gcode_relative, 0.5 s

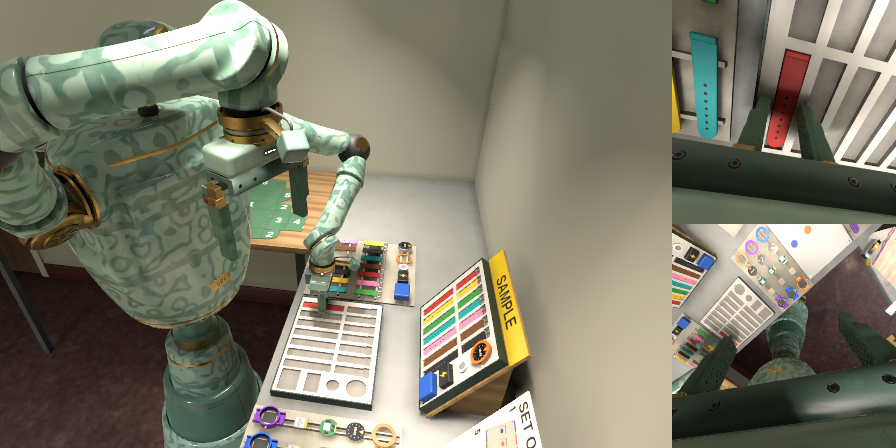R 463 -158 583, 3 0 -100, -10 -99 0, 110. L 260 239 33, 0 0 -100, 40 -92 0, 31. Base. Camera 790 -491 885, -46 70 -55, 83 55 -1

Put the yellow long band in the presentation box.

T2 G91 G1 X-16.4 Y34.7 Z23.2
